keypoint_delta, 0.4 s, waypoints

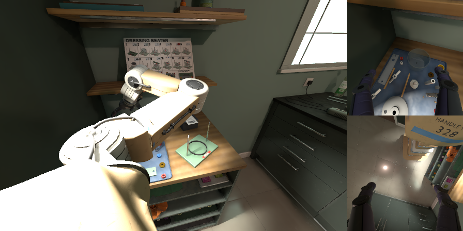R 307 143 -152, 0 100 0, -49 0 87, 126, tips 0 -74 146, 0 74 147. L -258 341 608, -41 71 57, 82 2 57, 126, tips 0 75 146, 0 -74 147. Base. Head 61 31. Camera 569, 0 52 86, 100 0 0

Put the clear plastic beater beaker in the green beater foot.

R500500500i500500500 L465605607580498479535502577i500500500 B500500500 E500499
